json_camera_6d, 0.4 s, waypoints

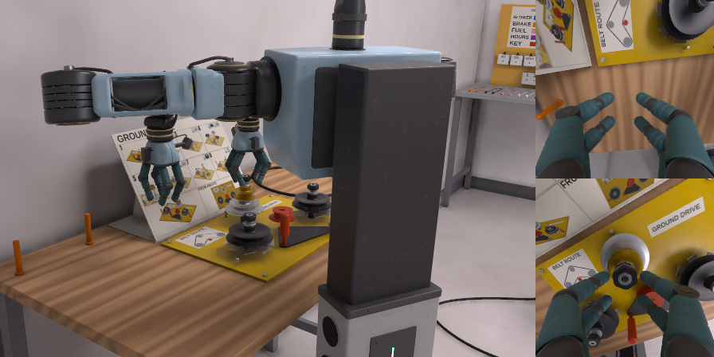R -55 -1 1538, -2 95 30, 88 -13 46, 38, tips 19 -27 131, 19 27 131, -19 26 131, -19 -26 130. L -246 40 1324, -2 95 30, 74 21 -64, 28, tips 19 22 131, 19 -22 131, -19 -22 131, -19 21 131. Base. Camera 608, 2 -95 -30
{"right": {"position": [-0.055, -0.001, 1.538], "rotation": [-0.474, -0.273, 0.837, 0.880, -0.125, 0.458], "gripper": 0.038, "thumb": [0.019, -0.027, 0.131], "index": [0.019, 0.027, 0.131], "middle": [-0.019, 0.026, 0.131], "ring": [-0.019, -0.026, 0.130]}, "left": {"position": [-0.246, 0.040, 1.324], "rotation": [0.670, -0.211, 0.712, 0.742, 0.213, -0.635], "gripper": 0.028, "thumb": [0.019, 0.022, 0.131], "index": [0.019, -0.022, 0.131], "middle": [-0.019, -0.022, 0.131], "ring": [-0.019, 0.021, 0.131]}, "base": [0.000, 0.000, 0.000]}

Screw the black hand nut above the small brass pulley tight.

{"right": {"position": [-0.045, -0.005, 1.552], "rotation": [-0.992, -0.056, 0.112, 0.124, -0.292, 0.948], "gripper": 0.038, "thumb": [0.019, -0.027, 0.131], "index": [0.019, 0.027, 0.131], "middle": [-0.019, 0.027, 0.131], "ring": [-0.019, -0.027, 0.131]}, "left": {"position": [-0.246, 0.040, 1.324], "rotation": [0.670, -0.210, 0.712, 0.742, 0.214, -0.635], "gripper": 0.028, "thumb": [0.019, 0.022, 0.131], "index": [0.019, -0.022, 0.132], "middle": [-0.019, -0.022, 0.131], "ring": [-0.019, 0.022, 0.131]}, "base": [0.000, 0.000, 0.000]}
